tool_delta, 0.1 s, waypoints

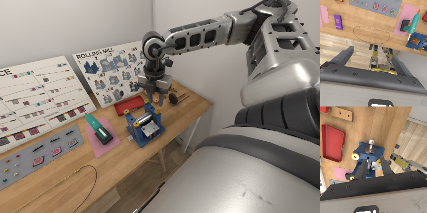R -18 304 321, 0 100 1, 92 0 -39, 36. L -353 113 18, 0 100 0, 76 0 64, 110. Base. Head -40 46. Camera 465, 0 72 69, 100 0 0

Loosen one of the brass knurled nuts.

R480515508499499536500 L500500500 B500500500
